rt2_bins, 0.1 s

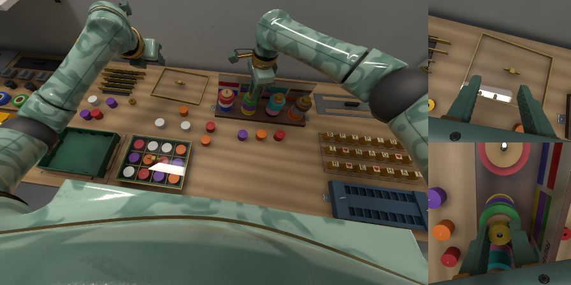R 550 -68 113, -1 1 -100, 96 27 0, 25. L 574 273 182, 57 -1 -82, 0 -100 1, 47. Base. Camera 121 9 568, 43 6 -90, 14 -99 0

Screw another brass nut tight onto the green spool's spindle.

0 128 128 128 128 128 128 161 128 128 128 128 128 128 146 128 128 128
